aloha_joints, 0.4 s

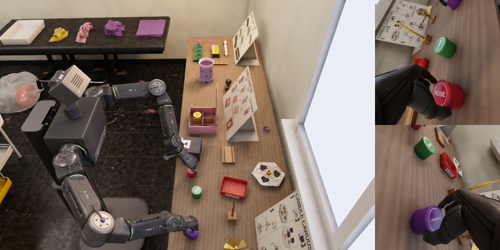R joints 86 58 -120 92 62 -18 5, 563 -301 45, 20 -20 -96, 71 71 0, 32, tips 13 8 105, 13 69 106, 5 37 54, -8 33 49, -18 33 45. L joints 88 23 -124 95 33 -39 60, 551 42 45, 20 20 -96, -70 71 0, 32, tips 13 -9 105, 13 -69 106, 5 -38 53, -9 -35 47, -18 -35 43. Torso joints 742. Base. Camera 623 -893 1316, -6 71 -70, 100 4 -4
[1.541, 0.399, -2.167, 1.660, 0.581, -0.683, 1.047, 0.40, 0.013, -0.009, 0.105, 0.013, -0.069, 0.106, 0.005, -0.038, 0.053, -0.009, -0.035, 0.047, -0.018, -0.035, 0.043, 1.493, 1.016, -2.099, 1.602, 1.081, -0.311, 0.093, 0.40, 0.013, 0.008, 0.105, 0.013, 0.069, 0.106, 0.005, 0.037, 0.054, -0.008, 0.033, 0.049, -0.018, 0.033, 0.045, 0.742, 0.000, 0.000, 0.000]

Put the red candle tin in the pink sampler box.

[1.713, 0.444, -2.190, 1.769, 0.734, -0.688, 0.990, 0.21, 0.013, -0.021, 0.104, 0.014, -0.056, 0.104, 0.005, -0.037, 0.053, -0.008, -0.035, 0.048, -0.018, -0.035, 0.043, 1.561, 1.044, -2.110, 1.652, 1.135, -0.355, 0.054, 0.22, 0.013, 0.021, 0.104, 0.014, 0.057, 0.104, 0.005, 0.038, 0.053, -0.008, 0.034, 0.048, -0.018, 0.034, 0.044, 0.743, 0.000, 0.000, 0.000]
